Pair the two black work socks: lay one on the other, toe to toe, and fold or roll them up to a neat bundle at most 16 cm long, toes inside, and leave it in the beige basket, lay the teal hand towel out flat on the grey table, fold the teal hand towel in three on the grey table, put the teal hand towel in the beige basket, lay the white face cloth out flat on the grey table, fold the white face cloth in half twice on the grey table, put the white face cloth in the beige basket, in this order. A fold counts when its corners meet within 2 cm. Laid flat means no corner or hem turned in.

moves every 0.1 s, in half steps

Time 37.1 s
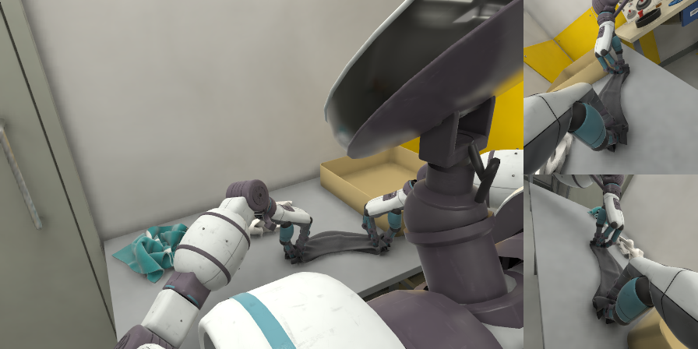C526 R572670476494600503408493540000t521541654i530562655m506560654e689602399 L514671470506600504414507449000t521460654i529440654m506439653e436646361

Lm501510495
Rt504536485
hold
hold
hold
R491478505500492500500
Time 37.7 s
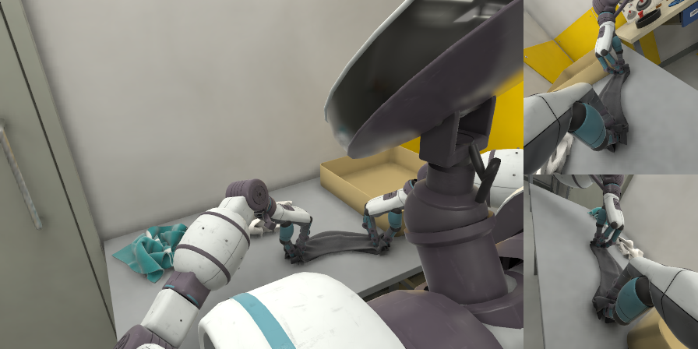C526 R572669476494600503408493540000t521542653i531562655m505560654e689601399 L514671470506600504414507449000t521460654i529440654m506439654e436646361

R480456508500482500500
R465446512500470500500
R457456515500464500500
R454468517500460500500
R454476517500460500500
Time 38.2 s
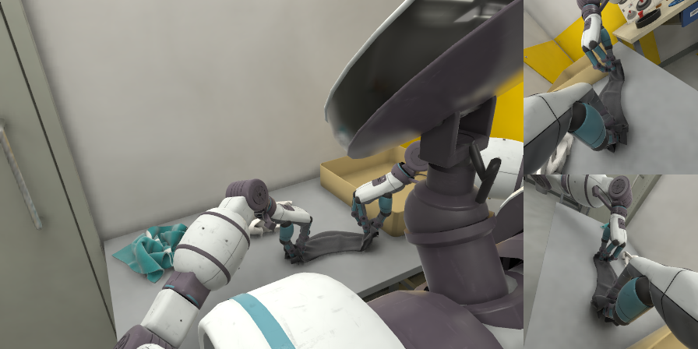C526 R564659479493600502402493516000t521542653i531562655m505560653e681608407 L514671470506600504414507449000t521460654i529440654m506439654e436646361

R453482515498460499500
R452484517498462499500
R450500516500462500500
R449516517500464500500t504536485e426530546
R450528516501466498500
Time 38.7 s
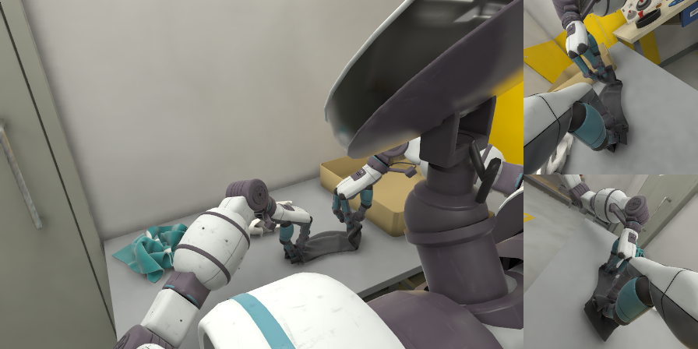C526 R553657483492600499401492485000t522542653i531562655m506560653e664618419 L514671470506600504414507449000t521460654i529440654m506439654e436646361

R455530516501470498500
R461532512501474498500
R468526511500478500500
R479516506
R492506503500496500500
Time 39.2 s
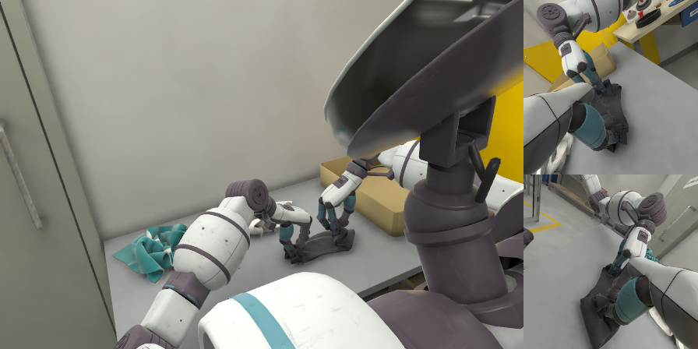C526 R542664486493600497408492462000t522542653i531562655m506560653e649624426 L514671470506600504414507449000t521460654i529440654m506439654e436646361

hold
hold
hold
hold
hold
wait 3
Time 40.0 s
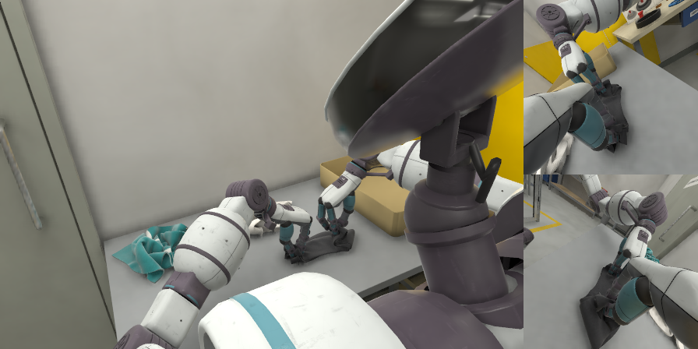C526 R542664486493600497408493462000t522542653i531562655m506559653e649623426 L514671470506600504414507449000t521460654i529440654m506439654e436646361

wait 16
Rt503534486i498478490m501492496
Rt502521492i498491495m501502498
Rt500500498i500513501m500518501
Rt500488500i501522500m500525502
Rt500484501i501521500m500521501
Ri500517499m500513500
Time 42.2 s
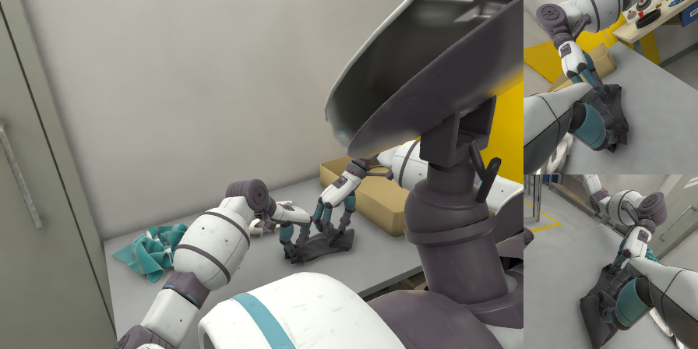C526 R542664486493600497408493462031t521532653i530583655m506584654e649624426 L514671470506600504414507449000t521460654i529440654m506439654e436646361

Rt500495501i500506500m500505500
Rt500499500
Rt500501500
Ri500499500
R504494502m500499500
R512472508
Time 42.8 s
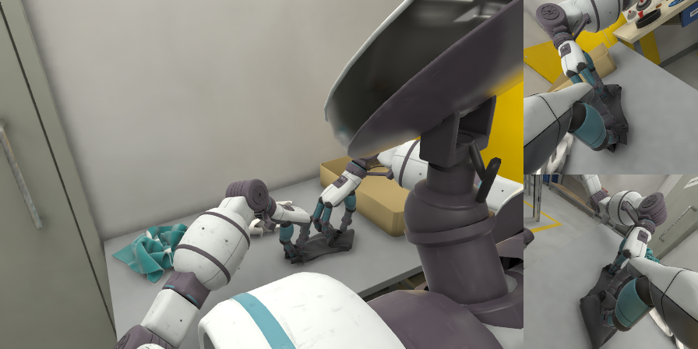C526 R542663486493600497408493462036t521530653i530587655m506587655e649623426 L514671470506600504414507449000t521460654i529440654m506439654e436646361

R522448513500502500500t500498500i500501500m500501500
R532426516501506498500t500495500i500505500m500505500 L502496501499500502500
R540424513499514497500t500491500i500508500m500509500e535458497 L504490502498500504500
R545430509500526496500t500489500i500511500m500511500 L507482504497500505500
R546446502500536496500t500488500i500511500m500511500 L507478504494500508500
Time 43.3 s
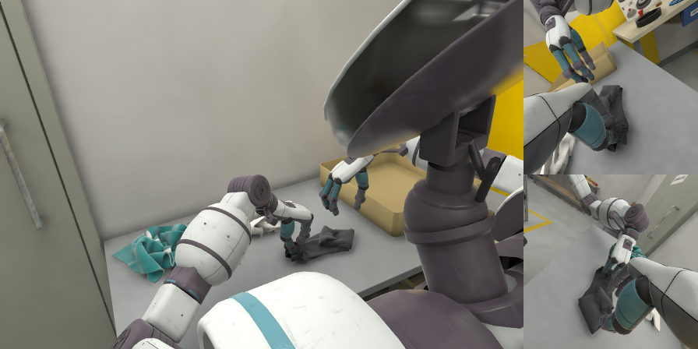C526 R552646489495600498404495474055t521520654i530596655m506596655e656615426 L515668470503600503414504449000t521460654i529440654m506439654e436644363

R544452497502540496500t500488500i500511500m500511500 L512478503494500508500
R544452497502540496500t500488500i500511500m500511500 L511476505496500509500
R544452497500540496500t500489500i500511500m500512500 L511476505496500509500
R543452499500540496500t500489500i500512500m500512500 L510476507494500508500
R544456501500540496500t500489500i500511500m500511500 L513476509494500508500
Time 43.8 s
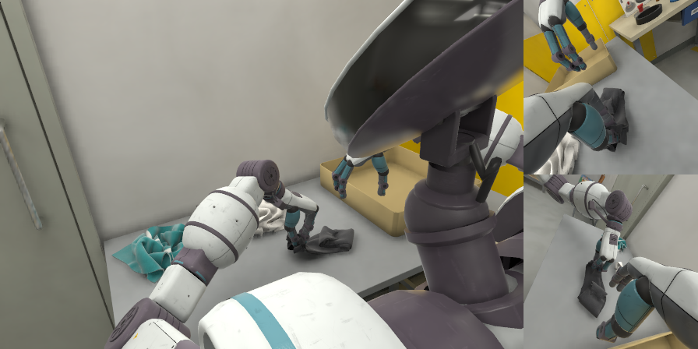C526 R562635489499600500400499506087t521505654i530612655m505612655e670606418 L517663471497600498414496449000t521460654i529440654m506439654e439638370

R545464504499540497500t500488500i500511500m500511500 L521476512493500510500
R548474510500540500500t500489499m500511500 L530472517494500513500
R551484514500540500500t500489498i500507499m500511499 L537474520494500513500
R553486515500540500500i500507498 L541472525494500513500i499522489
R551486514500538500500m500504500 L541474525492500512500
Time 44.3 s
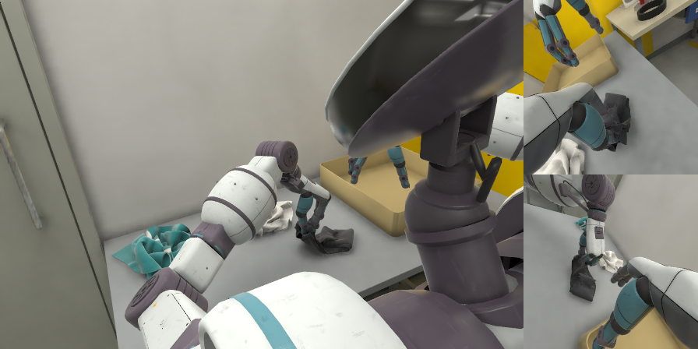C526 R574629491500600500409500541119t521487652i530626654m505629654e682598410 L524657475487599493415485449000t521460654i529440654m506440654e446630380

R552486517500538500500 L540472524492500512500e542454545
R550490516500540500500 L541478525495500511500e543456543
R548492519502540501500 L549494528495500511500
R544494519502536501500 L558512533494500513500e565464541
R539498521501532498500 L560526536494500513500e562450542
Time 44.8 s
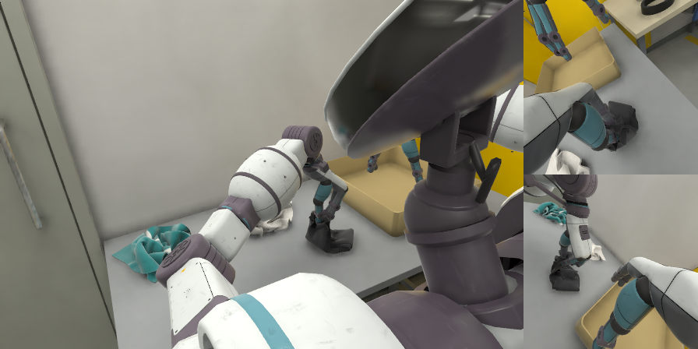C526 R588626496499600500430500571119t521486652i530629653m505630655e689590403 L536654483476596486417472451000t521459654i530439654m506439654e460620391

R535500519501530498500 L558530535495500511500e552440539
R529502519500526500500 L549530531496500507500e546444534
R522500513500520500500 L537524525497500505500e540458524
R512498508 L520512514e522476513
R504498502503504499500
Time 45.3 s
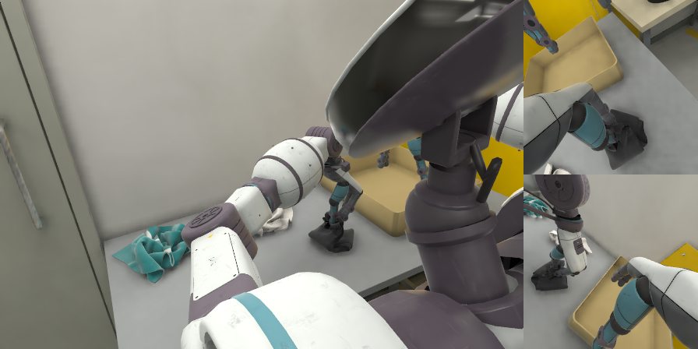C526 R594626499500600499443500582119t521486652i530629653m505630655e691588401 L546660489470594482419465452000t521459654i530440654m506440654e472608399

L500500500
hold
hold
Lt503469488i498515493m500504497
Lt501490496i499494499m499488500
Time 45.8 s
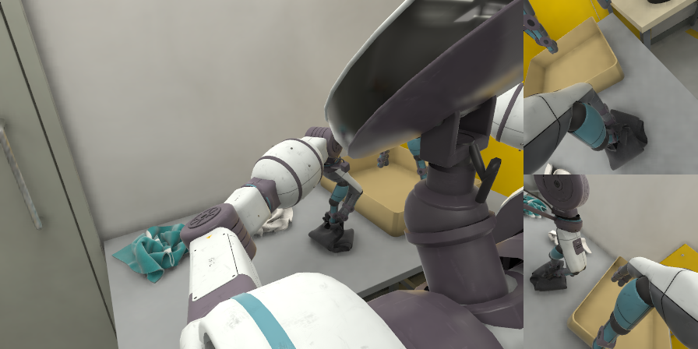C526 R594626499500600500443500582119t521486652i530629653m505630655e691588400 L546660489471594483419466452000t521459654i528438654m506439654e471608399

Lt500511500i500478502m499479501
Lt501518501i502475501m500473502
Lt501522500i502478499m500478500
Lt500511500i501486499m500488500
Lt500503499i500495499
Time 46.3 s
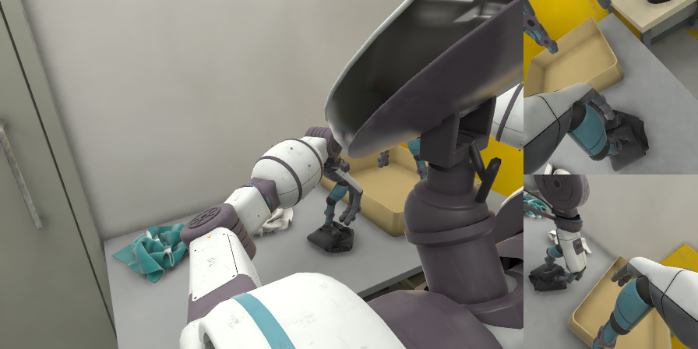C526 R593626499500600500443500582119t521486652i530629653m505630655e691588400 L546660489471594483419466452047t521476653i530409654m506409654e471608399

Lt500499500m500500501
Lm500501500
hold
L502502501504500495500e487498498
L504504502508500488500e470494494
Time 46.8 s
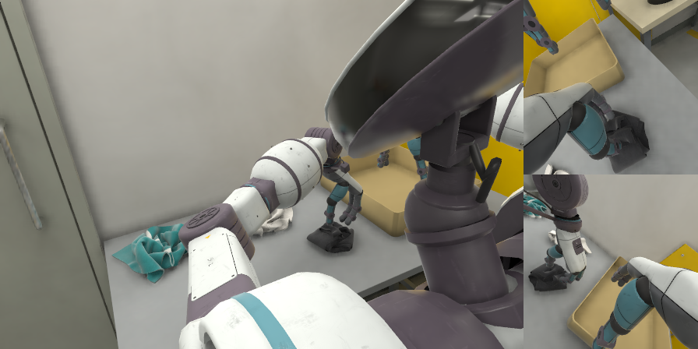C526 R594626499500600500443500582119t521486652i530629653m505630655e691588400 L546660489473595484419469451045t521475653i530409654m506409654e471608399

L505508504512500479500e453502486
L505510507516500472500e443514476
L506512505518500469500e444530473
L508512506518500469500e452542470
L517512511514500476500
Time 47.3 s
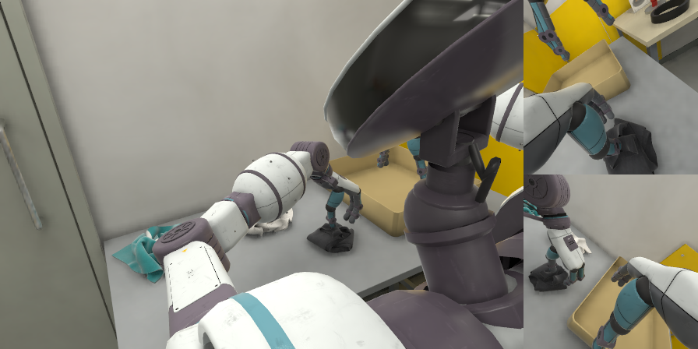C526 R593626499500600500443500582119t521486652i530629653m505630655e691588400 L549663491496600497414495449045t521475653i530409654m506409654e459612394

L531510519510500485500
L545504526e536498513
L550502529e542472523
L540472524e526436528
L526436515e505404527
